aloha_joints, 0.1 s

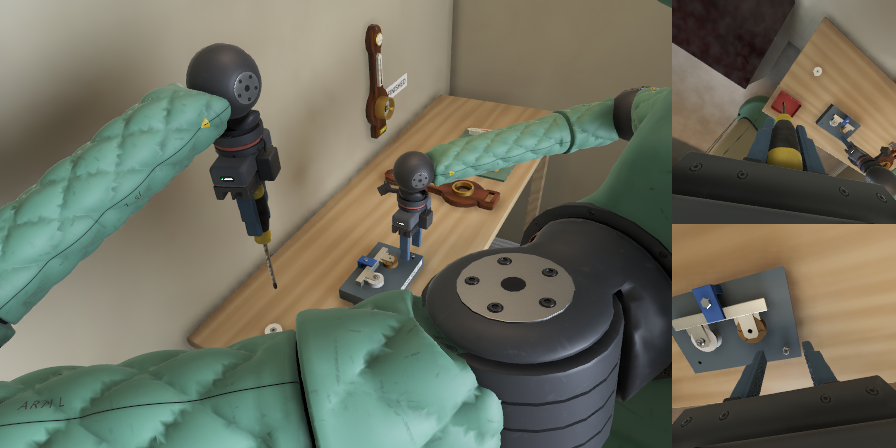R joints 58 44 -81 114 -114 84 45, 638 -122 63, -2 6 -100, 40 -91 -6, 50. L joints 81 66 -65 139 -80 104 119, 508 272 425, 0 0 -100, 71 -70 0, 29. Torso joints 825. Camera -56 457 848, 69 -38 -61, -55 -83 -10
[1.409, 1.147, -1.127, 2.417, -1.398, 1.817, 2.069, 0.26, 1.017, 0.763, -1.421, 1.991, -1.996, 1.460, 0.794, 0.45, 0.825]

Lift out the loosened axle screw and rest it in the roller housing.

[1.409, 1.147, -1.127, 2.417, -1.397, 1.817, 2.070, 0.00, 1.009, 0.765, -1.419, 2.045, -2.120, 1.414, 0.849, 0.49, 0.825]
